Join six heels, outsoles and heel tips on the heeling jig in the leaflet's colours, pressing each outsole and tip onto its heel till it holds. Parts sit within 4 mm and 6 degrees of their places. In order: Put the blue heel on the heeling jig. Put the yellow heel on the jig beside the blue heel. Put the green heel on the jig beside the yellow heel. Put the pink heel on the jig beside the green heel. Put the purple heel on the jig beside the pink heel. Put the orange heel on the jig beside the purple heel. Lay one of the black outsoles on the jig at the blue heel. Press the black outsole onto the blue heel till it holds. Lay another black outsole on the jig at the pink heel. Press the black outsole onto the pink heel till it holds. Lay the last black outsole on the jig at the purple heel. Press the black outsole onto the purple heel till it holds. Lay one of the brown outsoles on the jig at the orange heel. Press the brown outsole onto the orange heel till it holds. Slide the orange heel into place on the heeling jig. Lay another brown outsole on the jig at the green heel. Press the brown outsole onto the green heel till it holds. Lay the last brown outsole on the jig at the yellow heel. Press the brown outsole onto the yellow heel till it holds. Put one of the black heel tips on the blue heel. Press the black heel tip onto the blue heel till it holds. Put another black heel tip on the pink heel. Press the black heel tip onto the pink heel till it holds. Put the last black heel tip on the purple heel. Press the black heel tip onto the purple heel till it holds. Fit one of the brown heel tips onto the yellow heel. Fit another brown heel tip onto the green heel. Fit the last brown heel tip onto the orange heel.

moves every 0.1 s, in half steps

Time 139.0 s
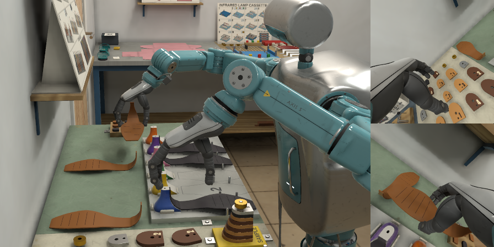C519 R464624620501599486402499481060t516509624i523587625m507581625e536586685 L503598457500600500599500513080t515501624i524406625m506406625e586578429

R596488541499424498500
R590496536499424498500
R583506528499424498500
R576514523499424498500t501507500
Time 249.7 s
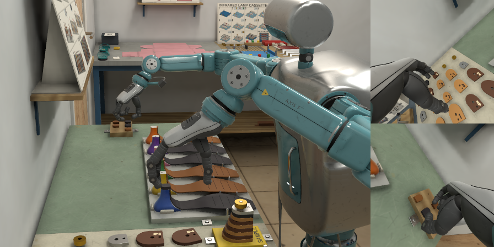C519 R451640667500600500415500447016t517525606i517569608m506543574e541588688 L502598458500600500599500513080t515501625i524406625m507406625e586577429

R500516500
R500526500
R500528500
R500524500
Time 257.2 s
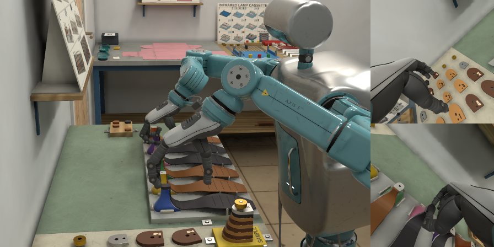C519 R483631586500600500401500490009t518529606i518564608m506543572e514584662 L502598458500600500599500513080t515501625i524406625m507406625e586577429

Rm500500497
R500504500t502520490i504481489m500500497e501494502
R500510500m500500497
R500518500m500500497
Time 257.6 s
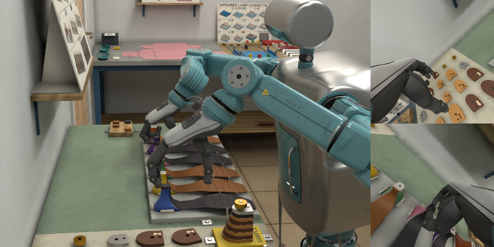C519 R483631586500600500401499490009t518529606i518564608m506543568e514584662 L502598458500600500599500513080t515501625i524406625m507406625e586577429

R500528500m500500497
R500530500
R500532500i504480489m500500497
R501530502
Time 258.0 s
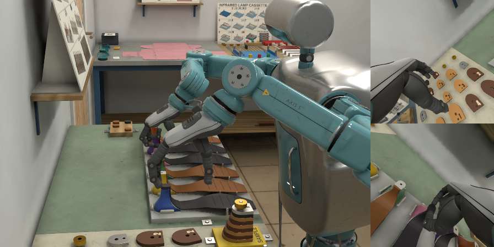C519 R483633586499600499401498490009t518529606i518564607m506543565e514585662 L502598458500600500599500513080t515501625i524406625m507406625e586577429

R501528502
Rt502519491m500501498
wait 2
R501518502
R501508502
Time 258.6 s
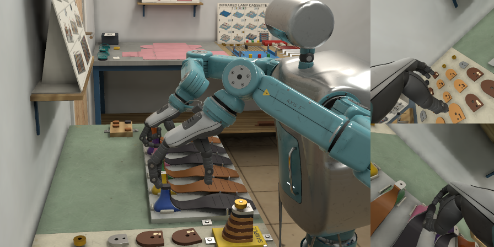C519 R483633586499600499401499490010t518529605i518564607m506544563e514585662 L502598458500600500599500513080t515501625i524406625m507406625e586577429

R501498502
R501490502
hold
R500494500
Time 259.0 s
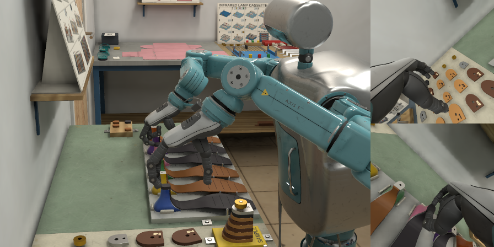C519 R483632586500600500401500490009t518529607i518563608m506544563e514585662 L502598458500600500599500513080t515501625i524406625m507406625e586577429

hold
hold
R498506501
R497510499
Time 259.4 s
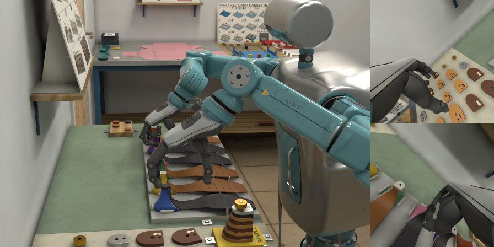C519 R483633586500600500401500490009t518529607i518563608m506544563e514585662 L502598458500600500599500513080t515501625i524406625m507406625e586577429

R497508499
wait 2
Rt500511495i502490495
Rt500501500i500499500
Rt500499500i500501500
Rt500498500i500502500
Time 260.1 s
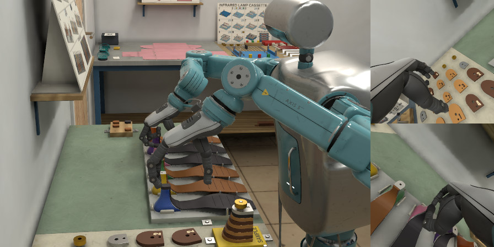C519 R483633586500600500401500490010t518529607i517564609m506544563e514585662 L502598458500600500599500513080t515501625i524406625m507406625e586577429

Rt500497500i500502500
Rt500496500i500503500
Rt499495500i499503500
Rt499497500i499503500m500500501
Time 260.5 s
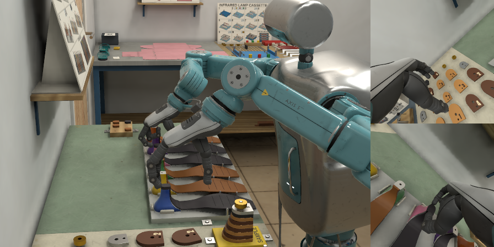C519 R483633586500600500401500490016t518525607i517567609m506544563e514585662 L502598458500600500599500513080t515501625i524406625m507406625e586577429

Rt499500500m500499505
Rt500502500i500501499m500498507
R498488504t500502500m500499507
R496468509m500500506
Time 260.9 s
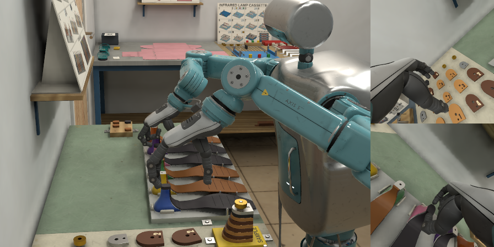C519 R483632586500600500401500490016t518525607i517569608m506542569e514585662 L502598458500600500599500513080t515501625i524406625m507406625e586577429

R489460537500496500500m500501505
R474470575500490500500e551484568
R462486605500486500500e573494589
R459494616500484500500e582502584 Le500494500
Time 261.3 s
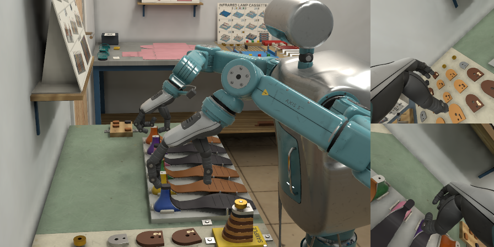C519 R478626600500600500401500484016t518525607i517569608m506543574e524582675 L502598458500600500599500512080t515501625i524406625m507406625e586577429

R457500617500482500500e581506571
R458500619500482500500
R458502619500482500500
R457500617500484500500
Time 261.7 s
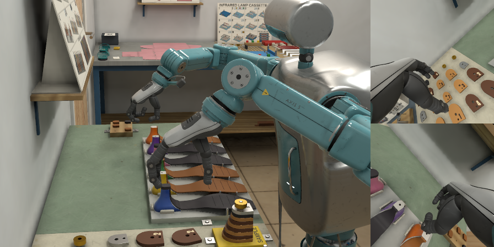C519 R469626625500600500404500471016t518525607i517569608m506543574e540583688 L502598458500600500599500513080t515501625i524406625m507406625e586576429

R458500619501484502500
R458500619503482501500
R457500620502482499500
R457500617500482500500
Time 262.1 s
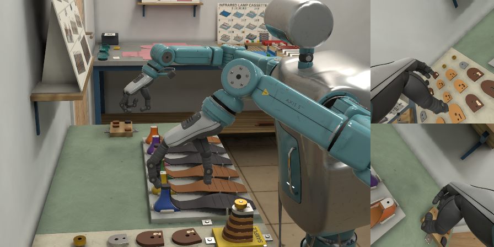C519 R459626651501600500409501459016t518525607i517569608m506543574e546584691 L502598458500600500599500513080t515501625i524406625m507406625e586576429

R459504616501484502500
R460508614503484501500e476500486
R466524594503486501500e469500483
R477548560501490502500
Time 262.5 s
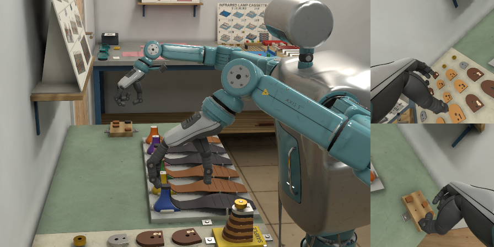C519 R451628673500600499414500449016t518525607i517569608m506543574e541585689 L502598458500600500599500513080t515501625i524406625m507406625e586576429

R490562531
R495556512
R499536503
R500516500
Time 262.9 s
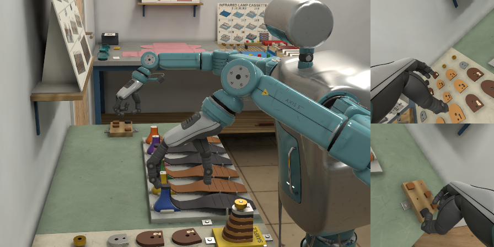C519 R450639677500600500415500447016t518525607i517569608m506543574e539588687 L502598458500600500599500513080t515501625i524406625m507406625e586576429

hold
hold
hold
R500508500
R500516500
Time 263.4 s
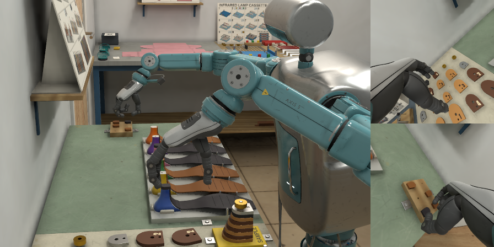C519 R450640678500600500415500447016t518525607i517569608m506543574e540589688 L502598458500600500599500513080t515501625i524406625m507406625e586576429

R499524498
R501528497
R502524499
R500516500
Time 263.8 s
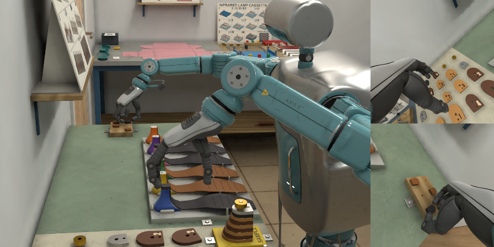C519 R450645677500600500415500447016t518525607i517569608m506543574e539590687 L502598458500600500599500513080t515501625i524406625m507406625e586576429

R498508501
hold
R500502500
hold
Rt500503500i500498501
Rt500505500i501495501
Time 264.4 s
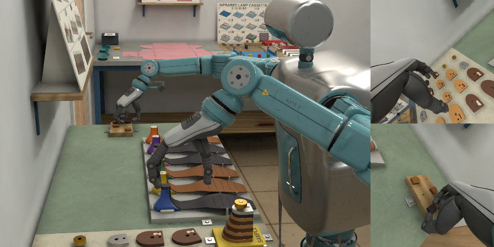C519 R450646677500600500415500447014t518526607i517568608m506543574e539591687 L502598458500600500599500513080t515501625i524406625m507406625e586576429

hold
Ri501495500
Rt500499499i500499499
Rt500502498i500497498m500500498
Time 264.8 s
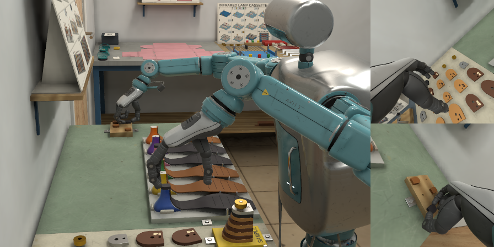C519 R450646677500600500415500447011t517528607i518565608m506543574e539591687 L502598458500600500599500513080t515501625i524406625m507406625e586576429

Rm500500497
R500494500t500504498i500497499m500500497
R500484500t500503499m500500497
R500466500m500500497
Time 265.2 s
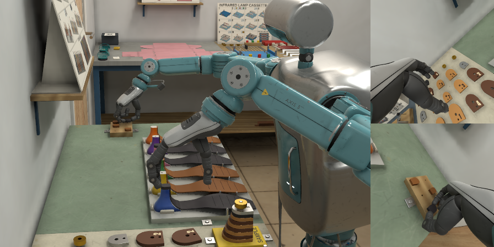C519 R450644677500600500415500447011t517528606i518565607m506543570e539590687 L502598458500600500599500513080t515501625i524406625m507406625e586576429

R500450500m500500497
R502434499m500500497
R504426491
R516430463m500500497
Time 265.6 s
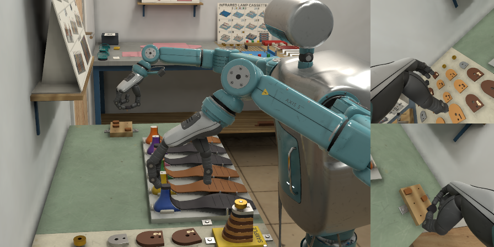C519 R450630676500600500415500447011t517528606i518565607m506544567e540587688 L502598458500600500599500513080t515501625i524406625m507406625e586576429

R529446435
R540468410e531484517
R547488394
R549500386
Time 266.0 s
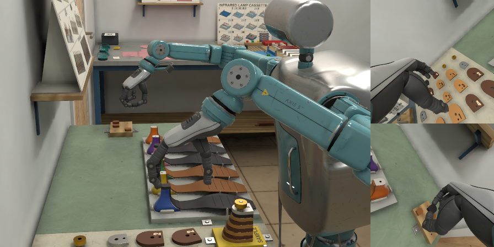C519 R459624656500600501415500448011t517528606i518565607m506544565e546584691 L502598458500600500599500513080t515501625i524406625m507406625e586576429

R551502385499498498500
R551500385
R551500385
R549500386
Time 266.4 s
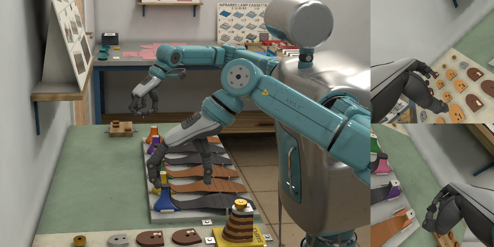C519 R470624631500600501415500447011t517528606i518565607m506544565e546584691 L502598458500600500599500513080t515501625i524406625m507406625e586576429

R550502387e467492482
R548506391
R542510401
R528520437
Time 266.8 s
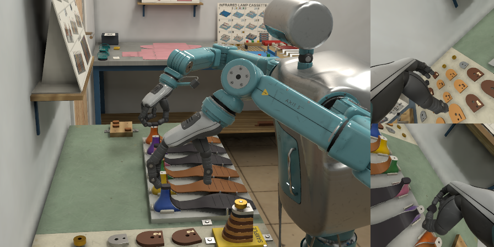C519 R480626610500600501415500447010t517528606i518565607m506544565e538583686 L502598458500600500599500513080t515501625i524406625m507406625e586577429

R511526475
R501518495
R500506500500498500500
hold
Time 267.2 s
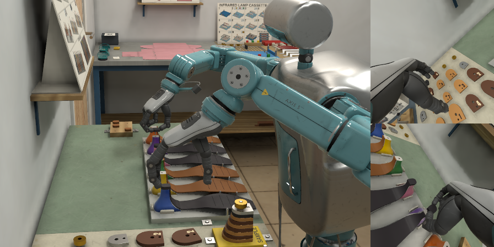C519 R480629608500600501416500446010t517528606i518565607m506544565e536584685 L502598458500600500599500513080t515501625i524406625m507406625e586577429

hold
R501504502498508501500
R501508502498516501500
R501510502500514500500
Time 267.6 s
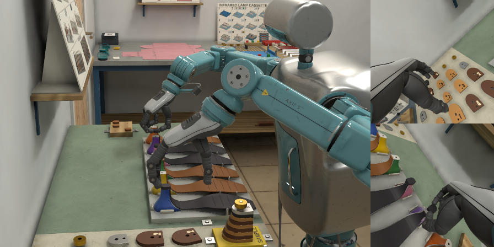C519 R481630609500600500412500452010t517528606i518565607m506544565e536585686 L502598458500600500599500513080t515501625i524406625m507406625e586577429

R500510500500508500500
R500508500500504500500
R500506500
hold
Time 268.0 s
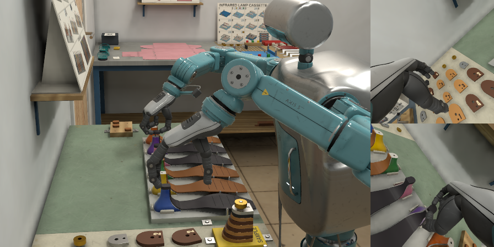C519 R480631609500600500411499455010t517529606i518565607m506544565e536585685 L502598458500600500599500513080t515501625i524406625m507406625e586577429

hold
hold
Rt500502500i500498500
Rt500500501i500499500
Rt500499500i500501500
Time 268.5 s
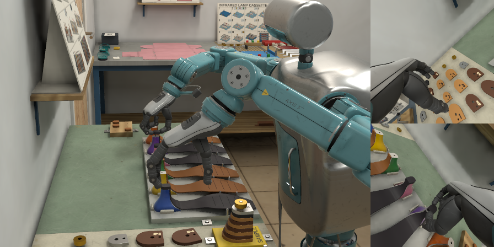C519 R480631609500600500411500455011t517528607i518565607m506544565e536585685 L502598458500600500599500513080t515501625i524406625m507406625e586577429

Rt500498500i500502500
Rt500497499i500503500
Rt500497500
Rt500499500m500500502
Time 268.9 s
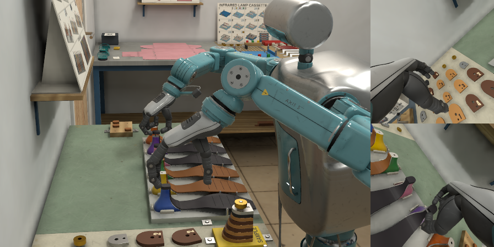C519 R480632609500600500411500455015t517525606i518567607m506544565e536585685 L502598458500600500599500513080t515501625i524406625m507406625e586577429

Ri500501500m500500505
R500500500500512500500m500500506
R499498503500532500500m500500506
R500496500500546500500m500500504
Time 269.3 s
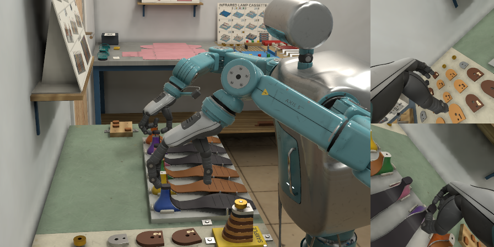C519 R480631609500600500405500469015t517526607i518568608m506543572e535585685 L502598458500600500599500513080t515501625i524406625m507406625e586577429

R500496500500550500500m500500503e471492478
R498498501500540500500
R498498501500520500500
hold
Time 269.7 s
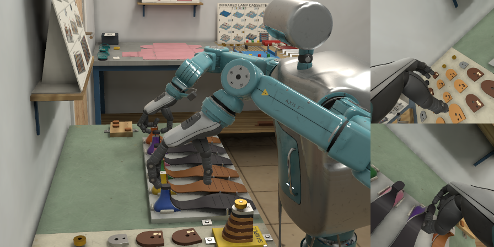C519 R480631609500600499400500491015t517526607i518568608m506543574e530584681 L502598458500600500599500513080t515501625i524406625m507406625e586577429

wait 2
Rt500505500i500495500
hold
Ri500495500
Rt500498500i500499500
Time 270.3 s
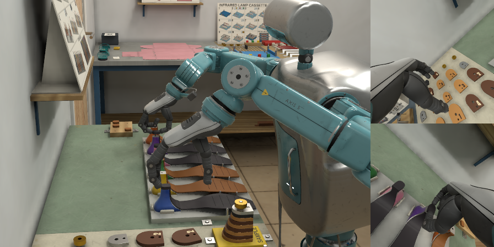C519 R480631609500600500400500491010t517529607i517565608m506543574e530584681 L502598458500600500599500513080t515501625i524406625m507406625e586577429

Rt500505497i501493497m500500499
Rt501513494i502487493m500500497
Rt502519491i504483490
Rm500500497
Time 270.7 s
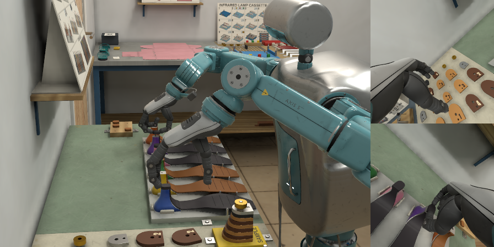C519 R480631609500600500400500491009t517529606i518564607m506543571e530584681 L502598458500600500599500513080t515501625i524406625m507406625e586577429

R500504500t502520490i504481490m500500497
R500510500m500500497
R500518500m500500497
R500526500m500500497
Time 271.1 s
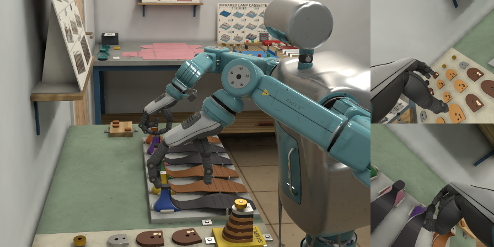C519 R480632609499600499400499491009t518529607i518564608m506543568e530585681 L502598458500600500599500513080t515501625i524406625m507406625e586577429

R500530500
R503534501m500500497
R503528501
R501528502
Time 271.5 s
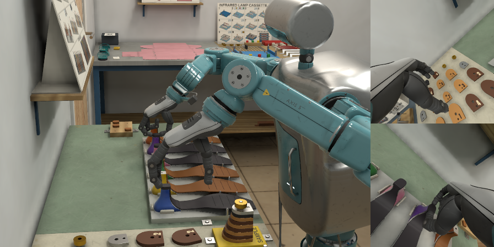C519 R480634609498600499400498491009t517529606i518564607m506543565e530586681 L502598458500600500599500513080t515501625i524406625m507406625e586577429

Rm500501498
hold
hold
Rt501510497i502490496
Rt501500500i500499500m500499501
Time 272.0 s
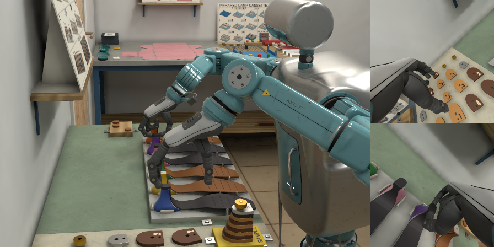C519 R480634609499600499400499491009t517530605i518564607m506544563e530586681 L502598458500600500599500513080t515501625i524406625m507406625e586577429

Rt500499500i500501500
Rt500497500i500501500
Rt500496502i500502501
R501514502t500495503i500502500
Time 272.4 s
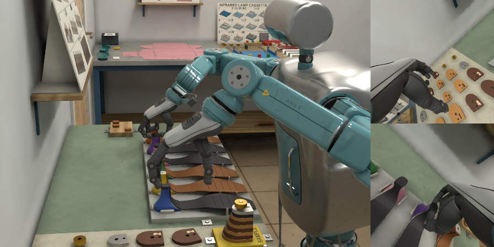C519 R480635609499600499400499491010t517529602i518566607m506543564e530586681 L502598458500600500599500513080t515501625i524406625m507406625e586577429

R501510502t500495504
R501506502t500494504
R501498502
R501492502t500494504
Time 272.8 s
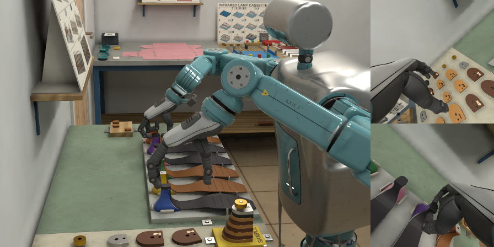C519 R480635609500600500400500491016t517524605i518567607m506543564e530586681 L502598458500600500599500513080t515501625i524406625m507406625e586577429

R500482500t500500501i500501500m500500504
R500484500m500500506
R500492500t500502500m500500508
Rm500500506
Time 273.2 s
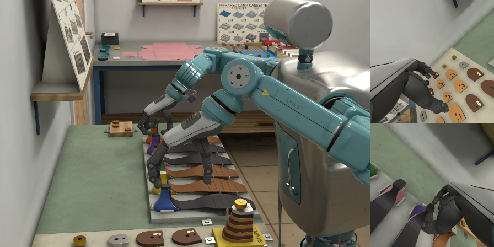C519 R480632609500600500400500491015t517525606i518568607m506543571e530585681 L502598458500600500599500513080t515501625i524406625m507406625e586577429

Rm500500504
Rm500500502
Rm500500502
R500500500t500504500i500496500
hold
Ri500496500
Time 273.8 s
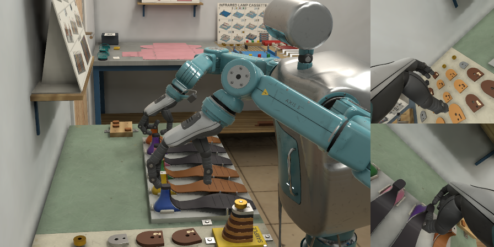C519 R480632609500600500400500491011t517528606i518566607m506543574e530585681 L502598458500600500599500513080t515501625i524406625m507406625e586577429

Rt500503500
Ri500501500
Rt500498500i500500501
Rt501504498i501493497m500501498
Rt502512494i503485493m500500497
